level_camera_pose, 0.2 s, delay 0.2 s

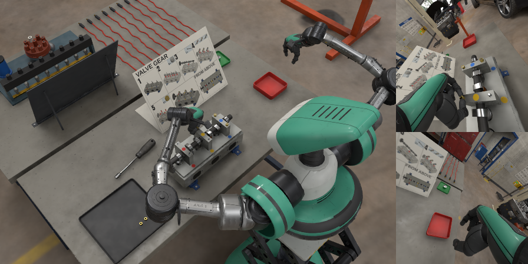R 364 1153 1265, 0 100 -1, -43 1 90, 22, tips 15 21 124, 16 72 125, 6 44 74, -10 40 66, -21 39 60. L -30 1249 964, 0 100 -1, -41 -1 -91, 0, tips 17 -35 106, 19 -56 108, 6 -44 63, -10 -42 56, -22 -41 51. Base. Camera 1404, -1 80 61, 100 2 0
R591788566500600499457501590022t500500500i500500500m500500500r500500500l500500500 L493812491500600499459499409000t500500500i500500500m500500500r500500500l500500500 B500500500

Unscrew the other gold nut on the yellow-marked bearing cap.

L493812491501600499535499406000t501493497i501508496m500499499r500498499l500499499
